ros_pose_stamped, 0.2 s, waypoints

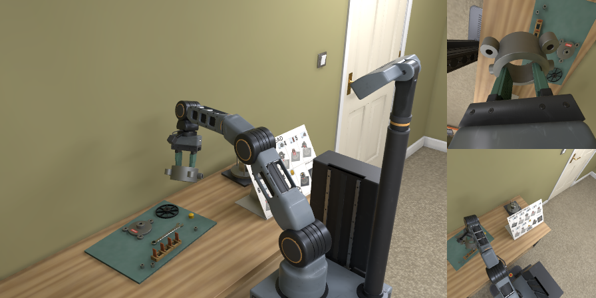R 63 -521 354, 27 16 -95, 51 -86 0, 39. Base. Camera 955 598 1097, -63 -65 -43, -71 70 -2
pose: {position: {x: 0.0627, y: -0.5211, z: 0.3537}, orientation: {x: -0.952, y: -0.261, z: -0.155, w: 0.040}}
gripper: {position: 0.0390}
base: {forward: 0.0000, left: 0.0000, turn_left: 0.000}

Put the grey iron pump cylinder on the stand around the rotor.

pose: {position: {x: 0.0620, y: -0.5202, z: 0.3581}, orientation: {x: -0.951, y: -0.261, z: -0.159, w: 0.041}}
gripper: {position: 0.0604}
base: {forward: -0.0565, left: 0.0002, turn_left: -0.005}
